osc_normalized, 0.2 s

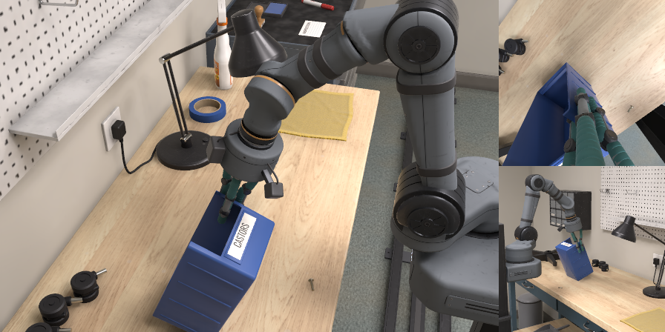R 507 116 206, 30 -1 -95, -2 -100 0, 13. Camera 243 863 935, 22 -76 -61, -96 -28 0

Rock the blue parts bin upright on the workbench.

[-0.124, -0.123, 0.003, 0.009, -0.195, 0.008, 1.00]
